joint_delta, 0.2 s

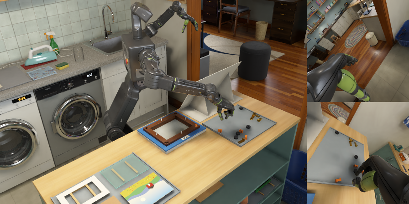R joints 63 106 -80 92 113 -40 -26, 354 -599 122, 0 0 -100, 100 5 0, 3, tips 15 33 124, 16 59 125, 6 43 74, -10 40 66, -21 39 59. L joints 74 56 -34 101 65 -102 29, 508 336 331, 0 0 -100, -100 0 0, 96, tips 15 12 123, 21 -106 124, 4 -106 125, -13 -107 122, -28 -104 102. Torso joints 465. Base. Camera -333 -1862 1061, 19 84 -50, 96 -26 -6

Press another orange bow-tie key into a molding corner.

R531372523321559397328499t500500499i500501500m500500500r500500500l500500500 B500500500
